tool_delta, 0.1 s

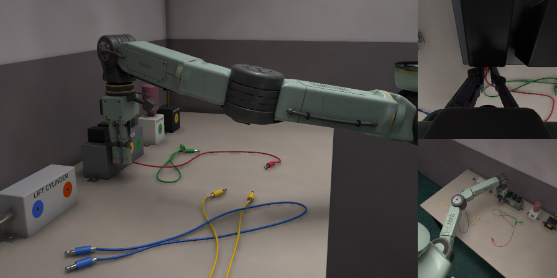R -200 327 997, 1 100 -1, 28 0 96, 11. Base. Camera 380, 0 28 96, 100 0 0

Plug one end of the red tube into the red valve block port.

R511501499500504500489 B500500500
